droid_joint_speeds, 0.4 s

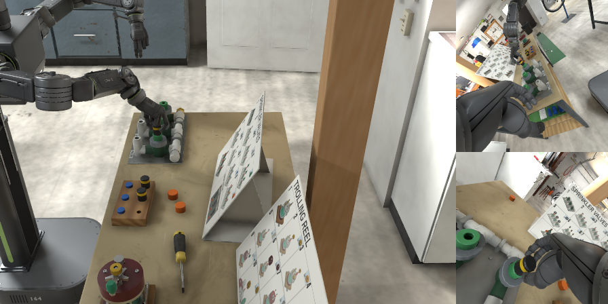R joints 103 41 -114 111 54 -67 89, 549 -151 117, 0 0 -100, 99 -15 0, 23, tips 10 22 104, 23 60 106, 5 56 105, -8 36 47, -18 35 43. L joints 116 77 -112 109 124 -65 -50, 442 281 203, 1 0 -100, -26 97 0, 31, tips 13 -17 105, 20 -61 105, 6 -61 105, -9 -34 55, -18 -32 50. Torso joints 737. Base. Camera 745 -1587 995, 3 82 -56, 100 -3 1

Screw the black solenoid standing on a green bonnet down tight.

[0.00, 0.00, 0.00, 0.01, 0.00, 0.00, 0.00, 0.45, 0.008, -0.037, 0.001, -0.008, 0.014, -0.003, 0.000, 0.028, 0.000, 0.000, -0.002, 0.012, -0.001, -0.003, 0.008, 0.00, 0.00, 0.00, 0.01, 0.00, 0.00, 0.00, 0.61, 0.000, 0.000, 0.000, 0.000, 0.000, 0.000, 0.000, 0.000, 0.000, 0.000, 0.000, 0.000, 0.000, 0.000, 0.000, 0.000, 0.000, 0.000, 0.000]
